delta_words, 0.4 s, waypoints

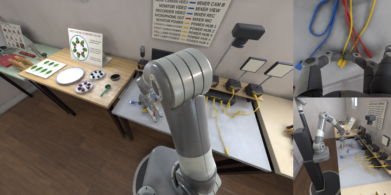R 1 696 428, 4 100 -4, 68 -6 -73, 4, tips 0 -14 158, 30 125 157, 0 13 160, -30 125 157. Base. Head 16 52. Camera 701, 0 79 62, 100 0 0

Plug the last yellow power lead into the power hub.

R down 1 tipaway 0 close 4t500507497i500493506m500489495r500494505 B500500500 E500500
